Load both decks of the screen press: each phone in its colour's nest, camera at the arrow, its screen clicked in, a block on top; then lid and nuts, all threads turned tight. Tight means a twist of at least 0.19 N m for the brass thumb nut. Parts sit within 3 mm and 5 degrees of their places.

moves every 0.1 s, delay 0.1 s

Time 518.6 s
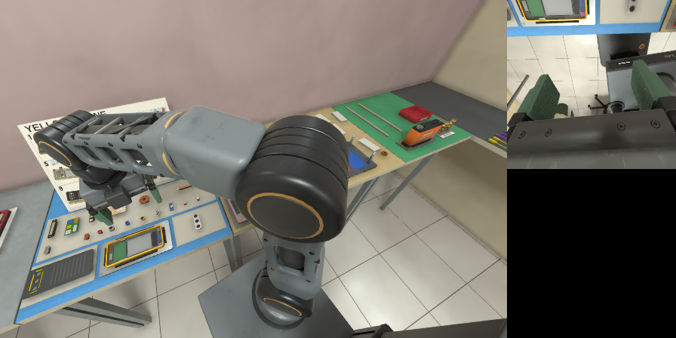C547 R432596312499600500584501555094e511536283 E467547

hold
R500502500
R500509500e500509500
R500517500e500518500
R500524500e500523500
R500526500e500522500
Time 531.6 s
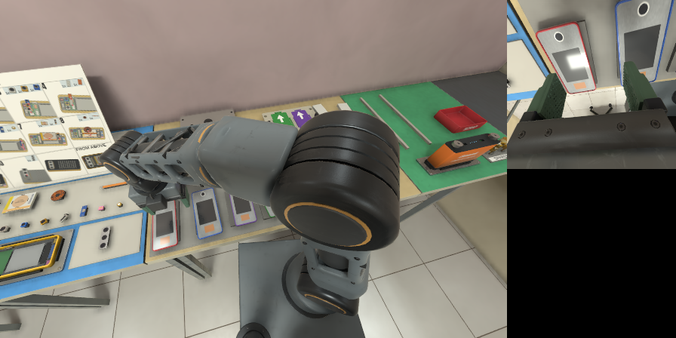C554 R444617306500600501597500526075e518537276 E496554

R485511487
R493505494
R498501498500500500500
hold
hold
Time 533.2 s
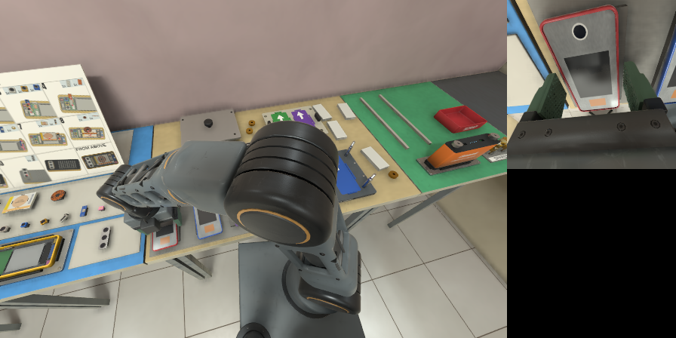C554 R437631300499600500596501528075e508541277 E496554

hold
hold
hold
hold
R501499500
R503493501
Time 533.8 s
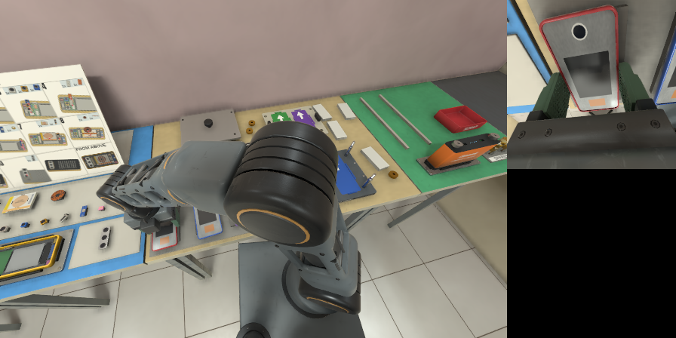C554 R437631300499600500596501528064e508541277 E496554

R507487503
R518481506
R529479510
R540480513
R546483515
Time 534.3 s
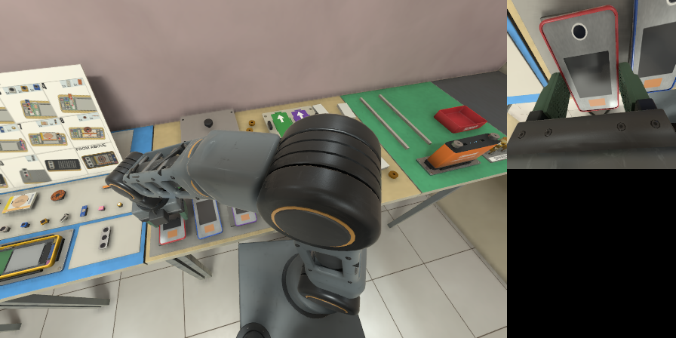C554 R446624303499600500596501528064e516538276 E496554

R550485517
R551486517
R551488517
R550489517500501499500
R550490517
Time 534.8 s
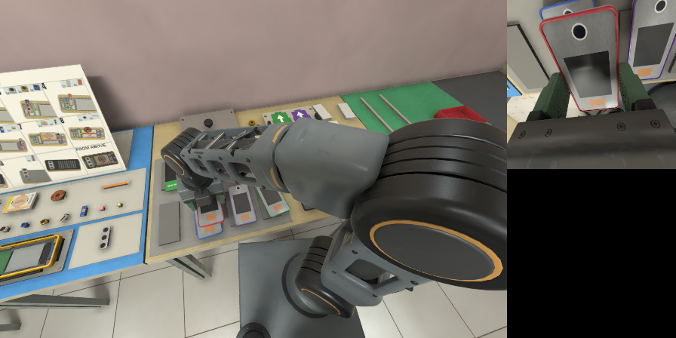C554 R472617312499600500596501528064e535534270 E496554

R551489517
R551489517500501500500
R551489517
R551489517
R551489518
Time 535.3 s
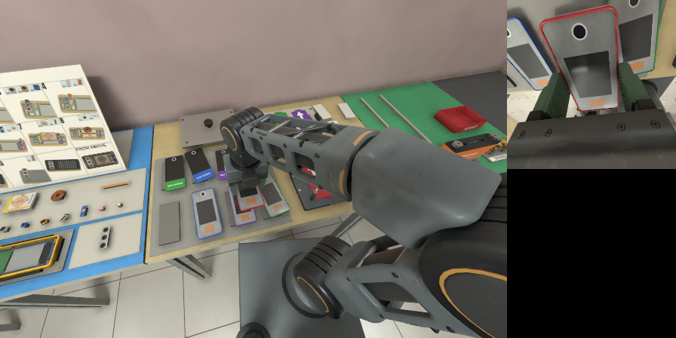C554 R498611320498600500596502527064e547534258 E496554

R551489518501501499500
R551490518
R551490517
R552490518
R552491518
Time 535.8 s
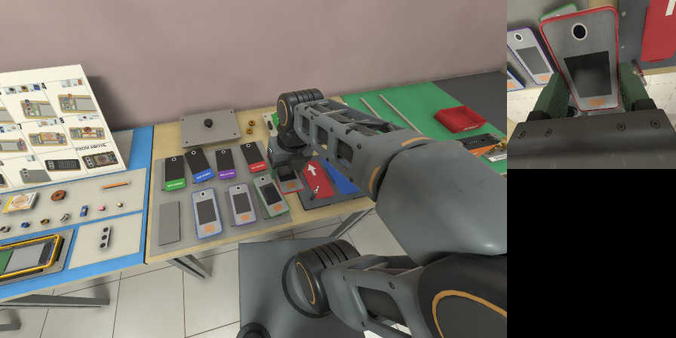C554 R524606329499600501597501526064e545535250 E496554

R552493518500501499500
R552499518
R549508517
R534526512
R517541506
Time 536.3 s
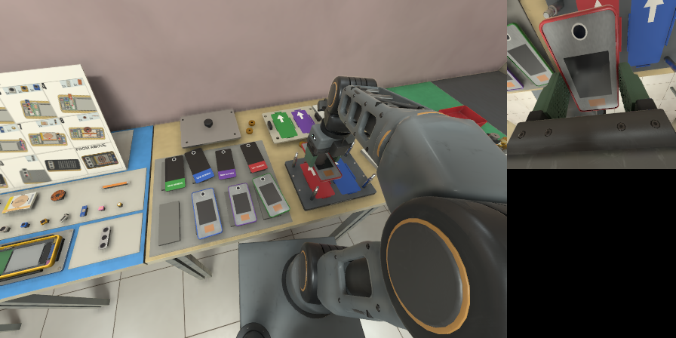C554 R549607338499600501597501525064e538534256 E496554

R505545501
R501541500
R500531500
R500520500
R500509500
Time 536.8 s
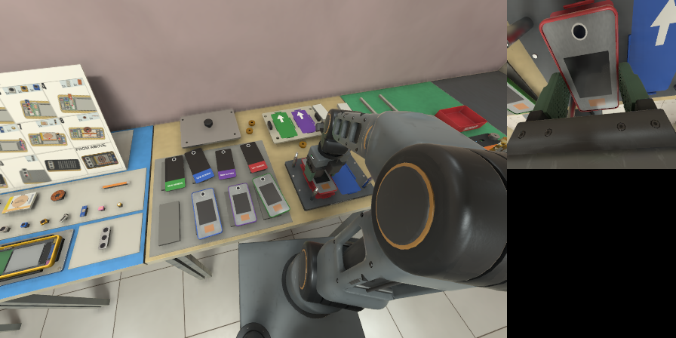C554 R552626339500600501597500525064e540533266 E496554

R500503500
hold
hold
R500503500
R500506500
R500507500
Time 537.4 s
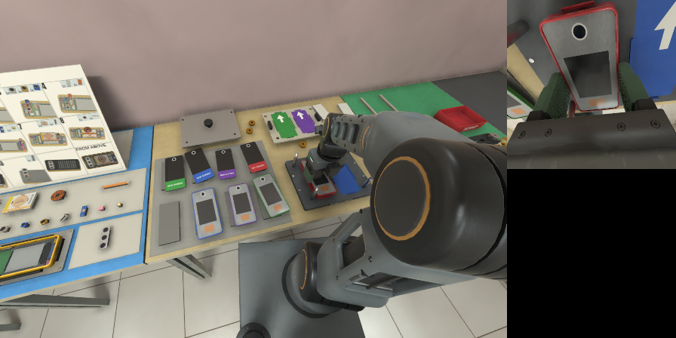C554 R552628339500600501597500525064e540533268 E496554

R500505500
R500504499
R500503500
R500502500
hold
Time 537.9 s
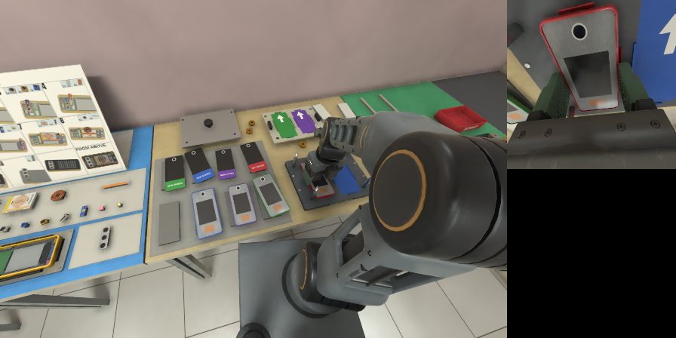C554 R552631339500600501597500525064e540534270 E496554

hold
R500501500
R500502500
hold
hold
R500500500500500500500
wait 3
R500500500500500500510
R500500500500500500507
hold
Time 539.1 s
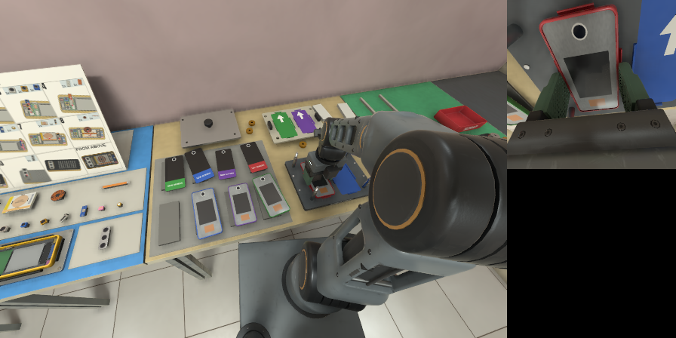C554 R552631339500600501597499525064e540534270 E496554

hold
R500498500
R500492500500500501500
R499483501
R495472503
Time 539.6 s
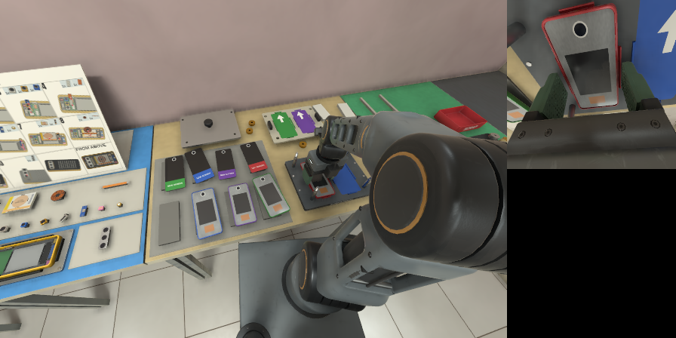C554 R552629339499600501597500525071e540533269 E496554

R488464506
R477463511499499500500
R466468516499498500500
R458478520500497500500
R453486521500497500500
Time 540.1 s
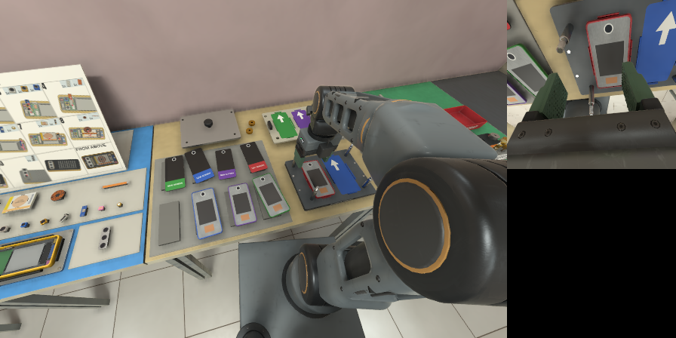C554 R541612344500600500596500527071e540533264 E496554

R450494522500497500500
R450500523500497500500
R451505523500497501500
R452510522500497501500
R454518521501497501500
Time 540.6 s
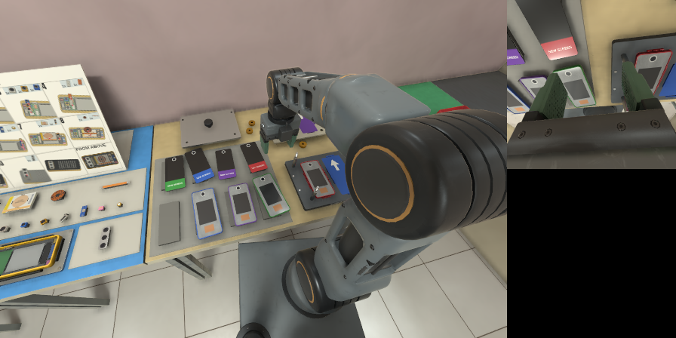C554 R515610355500600500595500532071e537534276 E496554

R460526518
R471532513500499500500
R482532508
R492526504
R498517501
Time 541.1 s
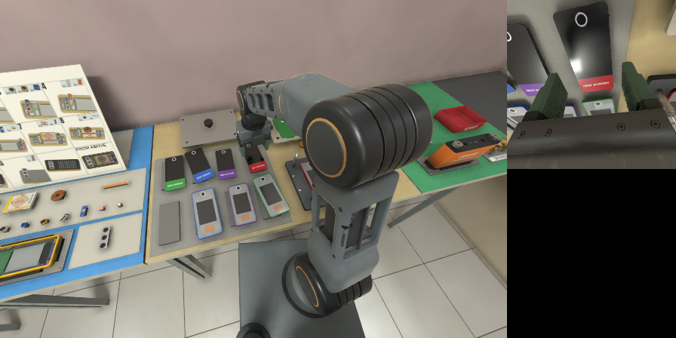C554 R500624362500600500594500534071e530538291 E496554

R500508500
R500503500
hold
R500500500
R500502500
R500507500
R501512500501499501500
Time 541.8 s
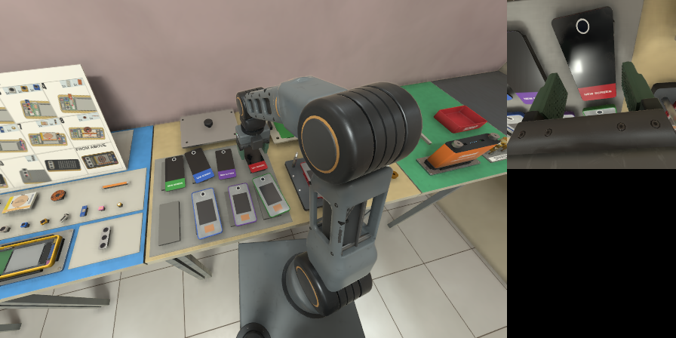C554 R499627362500600500594500534071e529539293 E496554

R501514500
R500511500500500500500
R500506500
hold
hold
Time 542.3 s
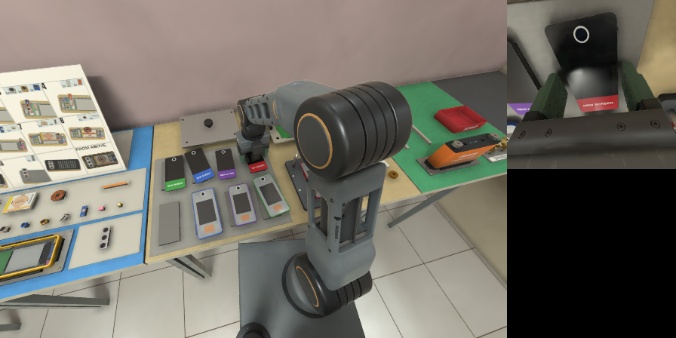C554 R499633362500600501594500535071e528540295 E496554

hold
R500500500500500500482
hold
hold
hold
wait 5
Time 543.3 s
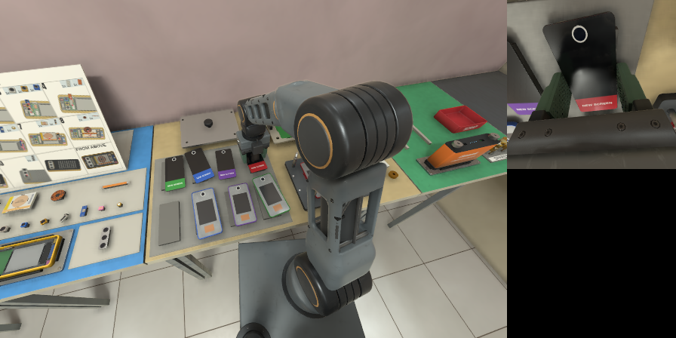C554 R499633362499600501594500535060e528540295 E496554

hold
R500497500
R501491500
R503482499
R508472497
R515466493500501500500
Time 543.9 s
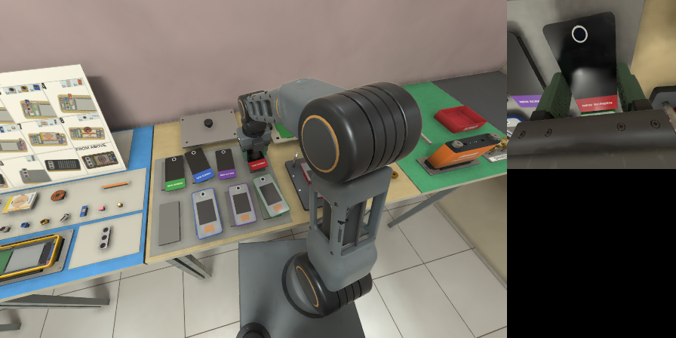C554 R500628362499600501594500535059e529539293 E496554

R525464489
R534467485499502500500
R539471483499502500500
R543476481500503500500
R545480480500503499500
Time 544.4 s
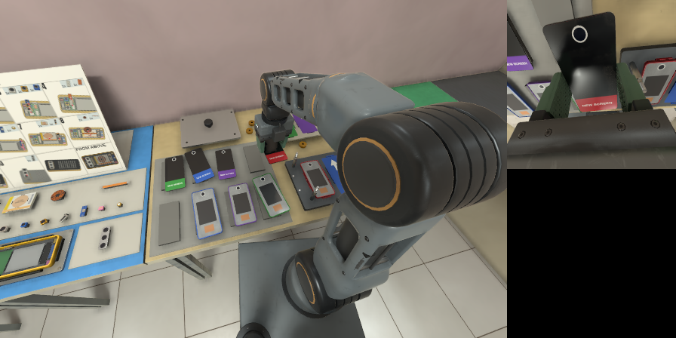C554 R516611355499600501595501532059e536535279 E496554

R546485479499503499500
R547489479499503499500
R548496479500503500500
R548505479500503500500
R542518482
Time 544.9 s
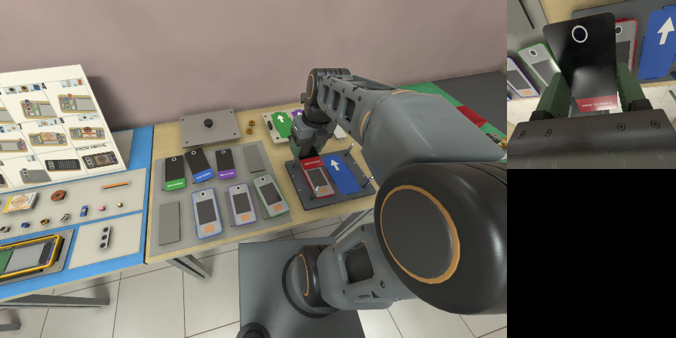C554 R540605344499600501596501527059e540534264 E496554

R531533487499501499500
R519542491
R509543495
R503536498
R500526500
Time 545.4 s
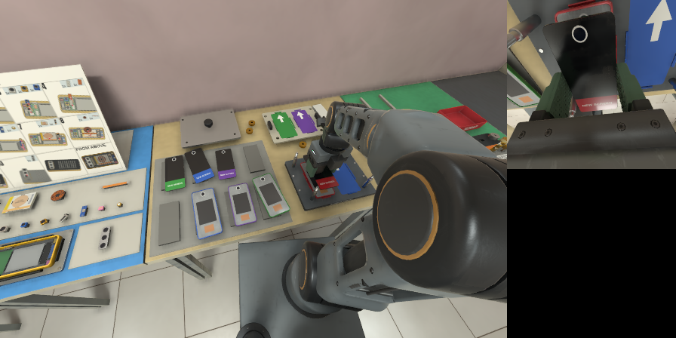C554 R551623339499600500597501525059e539533265 E496554

R500516500
R500507500
hold
R500500500
hold
R500501500
R500503500
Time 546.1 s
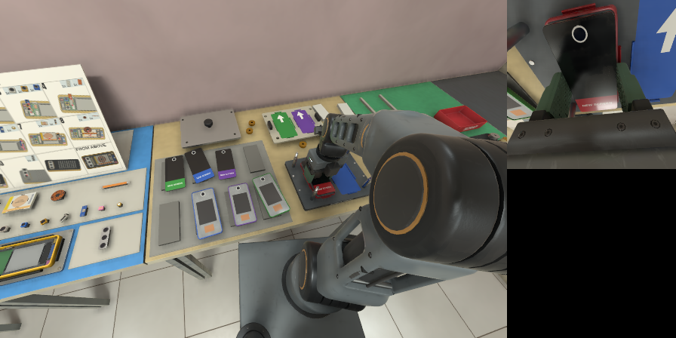C554 R551629339499600500597500525059e540533269 E496554

R500505499
R500506499
R500504500
R500502500
R500502500500500500500
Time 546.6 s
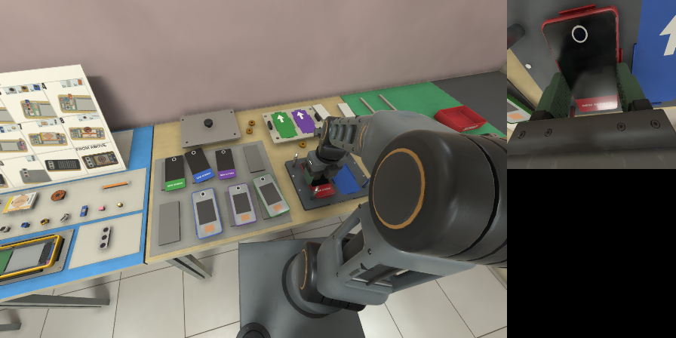C554 R552631339500600501597500525059e540534270 E496554

hold
hold
R500500500500500500500
hold
hold
hold
R500500500500500500510
R500500500500500500506
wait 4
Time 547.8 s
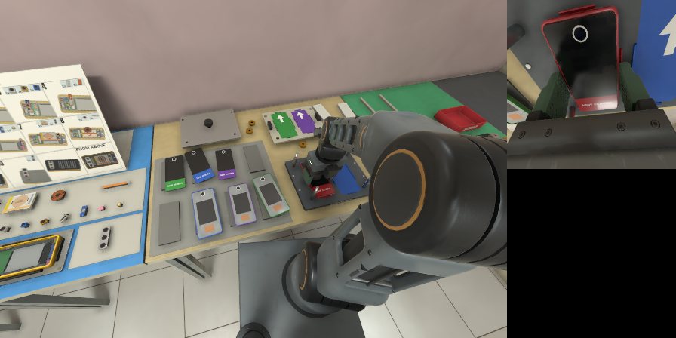C554 R552631339500600501597500525065e540534270 E496554

hold
R500497500
R500495500
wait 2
R500500500500500500465
hold
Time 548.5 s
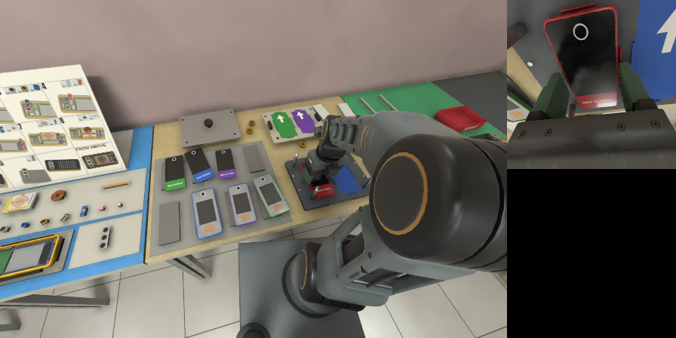C554 R552630339500600501597500525065e540533269 E496554

hold
hold
hold
hold
hold
hold
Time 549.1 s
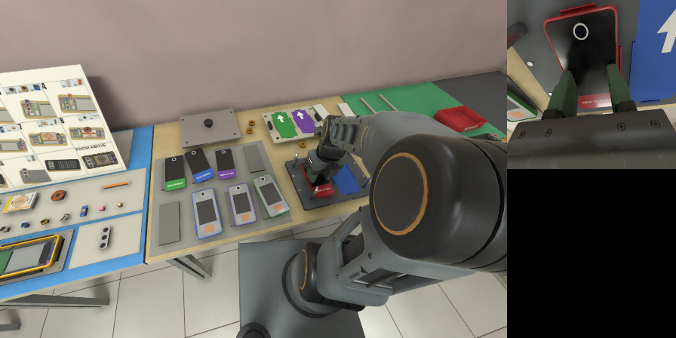C554 R552630339500600501597500525035e540533269 E496554

hold
R500502500
R500505501
R500508501500501500500
R500509500
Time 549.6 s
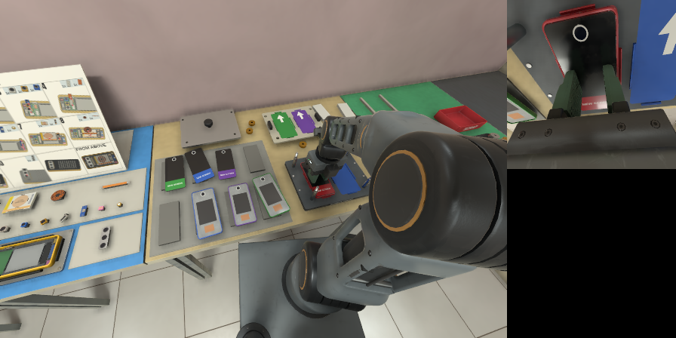C554 R552630339500600501597500525030e540534270 E496554

R500511500
hold
R499507500
R499503500
R499499500
R500496500
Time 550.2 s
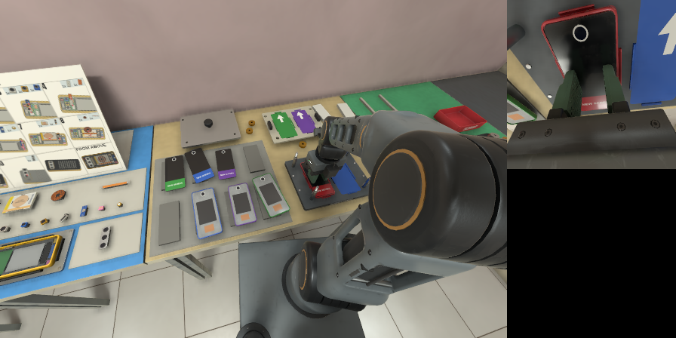C554 R552631339500600501597500525030e540534270 E496554

R500495500
hold
hold
R501499501500500500529
R505494503
